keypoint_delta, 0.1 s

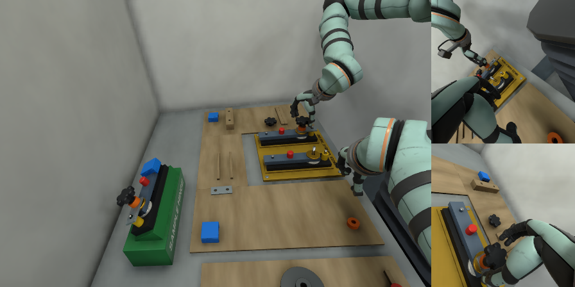R 233 415 636, 0 100 1, -39 -1 92, 57, tips 13 4 104, 20 74 105, 5 74 105. L 244 403 350, 1 100 0, -2 0 -100, 30, tips 13 -10 91, 13 -69 91, 5 -36 62. Base. Camera 501, -7 60 79, 99 11 0

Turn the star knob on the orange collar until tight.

R500500500498500504502500496t500504500i500497500m500497500 L500500500500500496500500505t500500500i500500500m500500499 B500500500
